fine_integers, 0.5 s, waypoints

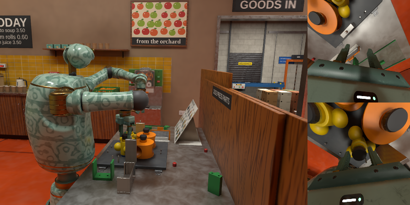R 322 33 1010, 0 0 -100, 66 -75 1, 53. L 443 303 1101, 0 0 -100, -34 94 0, 53. Base. Camera 266 -1201 1418, 17 97 -17, 98 -17 2
32166,3287,100991,29368,10994,20,5319,44280,30339,110132,5448,-30923,-72,5330,0,0,0

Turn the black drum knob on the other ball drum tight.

32166,3287,100991,19632,24466,65,5319,44351,30417,110035,5487,-30924,-73,5330,3,-5,2
